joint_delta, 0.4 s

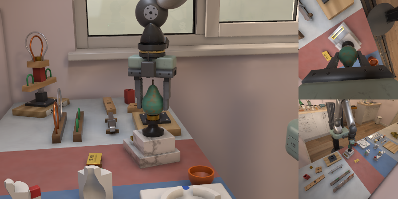R joints 5 21 -6 111 3 49 -78, 498 -82 927, 0 0 -100, -91 42 0, 57. Torso joints 470. Base. Camera 633 744 1170, -15 -95 -27, -99 15 -1

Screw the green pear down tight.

R421502405506548499958490 B500500500
